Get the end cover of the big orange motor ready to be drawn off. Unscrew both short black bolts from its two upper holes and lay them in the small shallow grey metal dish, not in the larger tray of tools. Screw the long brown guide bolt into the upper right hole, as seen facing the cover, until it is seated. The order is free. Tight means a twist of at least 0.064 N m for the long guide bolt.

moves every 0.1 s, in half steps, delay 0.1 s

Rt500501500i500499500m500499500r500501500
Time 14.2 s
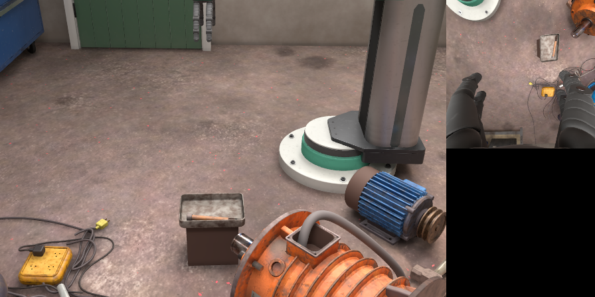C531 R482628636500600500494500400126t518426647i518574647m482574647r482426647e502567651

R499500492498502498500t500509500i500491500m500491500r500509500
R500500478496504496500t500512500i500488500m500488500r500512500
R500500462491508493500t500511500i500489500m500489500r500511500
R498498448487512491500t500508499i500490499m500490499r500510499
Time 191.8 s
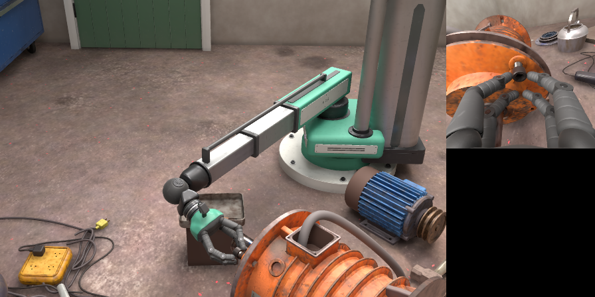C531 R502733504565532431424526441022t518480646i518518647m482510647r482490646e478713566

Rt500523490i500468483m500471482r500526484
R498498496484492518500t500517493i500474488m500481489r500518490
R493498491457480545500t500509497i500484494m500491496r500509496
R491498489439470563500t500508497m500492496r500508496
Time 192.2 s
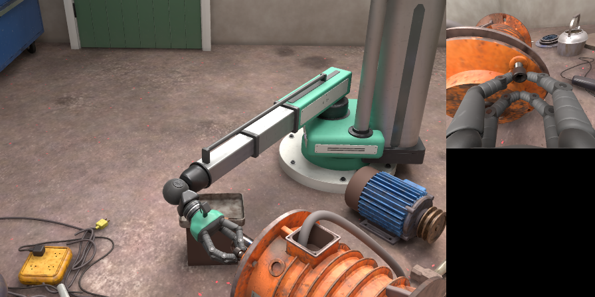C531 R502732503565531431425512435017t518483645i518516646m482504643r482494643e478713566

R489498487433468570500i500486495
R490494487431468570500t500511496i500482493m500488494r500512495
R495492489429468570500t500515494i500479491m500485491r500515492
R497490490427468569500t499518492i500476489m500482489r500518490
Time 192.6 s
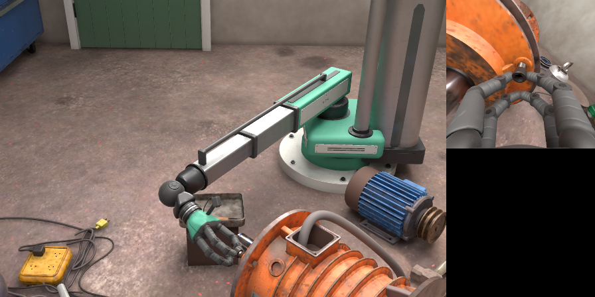C531 R499731501565530430453443432017t519482646i518515645m482504644r482493644e475713564

R499488490427470569500t499520491i500473487m500479487r500521488
R501488494427472569500t499522489i500471485m500476485r500524486
R504490496427472571500t499524488i500470485m500475484r500525485
R504490498427474571500
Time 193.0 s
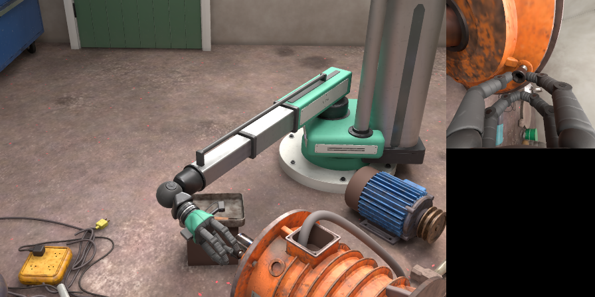C531 R499728499566525429506404472017t519482646i518514644m482504643r482494643e474713562

R506490499425476571500
R508490501425478571500
R508492503427478571500
R511494505428480572500
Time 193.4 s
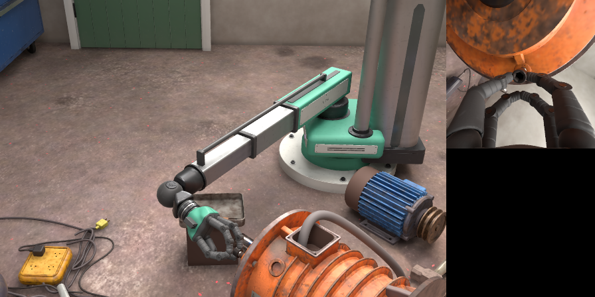C531 R500725499567519428554421529016t519483645i518515645m482504643r482494643e474713563

R511496507426482575500
R511498505444486559500t500511496i500483493m500487493r500513493
R506502501473494529500t500499500i500499499m500499500r500501500
R502502500t500497500i500500499m500501500r500499500
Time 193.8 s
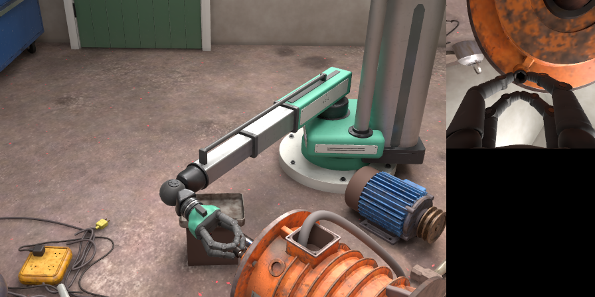C531 R502723501567517428573472562017t518484645i518517646m482504643r482494643e476713564

Rt500496500i500501499m500502500r500498500
Rt500496501i500502500m500503500r500497500
Rr500497500
Rt500501500i500501500m500502500
hold
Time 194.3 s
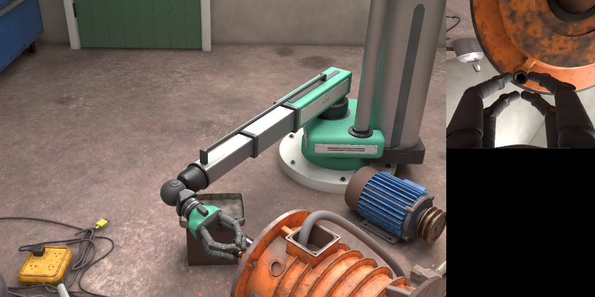C531 R502724501567517428574474562025t518479646i518520646m482508644r482490644e476713565

hold
R500500500
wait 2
R498502498516504484500
R491504495547512454500
R487506493567516436500t500499500m500507501r500494501
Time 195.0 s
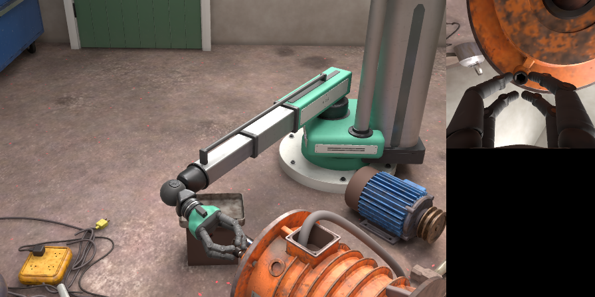C531 R502724500567518428572461557024t518481645i518520645m482508644r482489644e476713564

R489508493573518431500m500510501r500493501
R491512495573522431500m500509501
R494516497573524431500t500499501i500500501
R494516499573524431500
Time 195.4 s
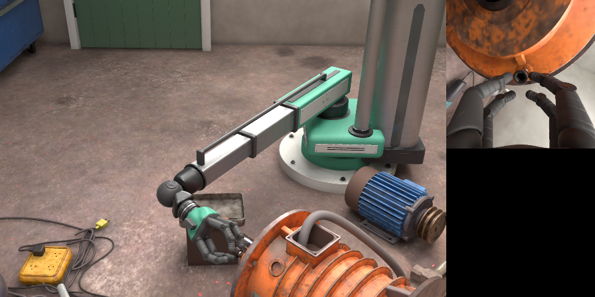C531 R499726499566522429542410511025t518480645i518521646m482517645r482483645e474713563

R496516500575524433500
R498514504575526433500i500498500
R503512508573528433500i500498499
R503512510573528433500
